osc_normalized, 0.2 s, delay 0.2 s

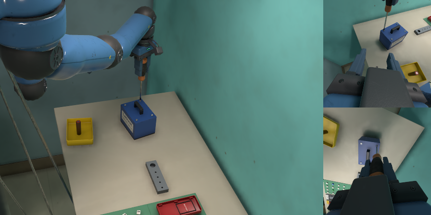R 482 280 242, 1 0 -100, 87 49 1, 30. L 313 403 211, 74 -37 -56, -51 -86 -10, 55. Base. Camera 65 -897 1076, 31 71 -63, 94 -34 9

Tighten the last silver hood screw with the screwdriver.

[0.000, 0.003, 0.000, -0.003, -0.010, -0.655, 0.99, 0.000, 0.000, 0.000, 0.000, 0.000, 0.000, -0.16, 0.000, 0.000, 0.000]
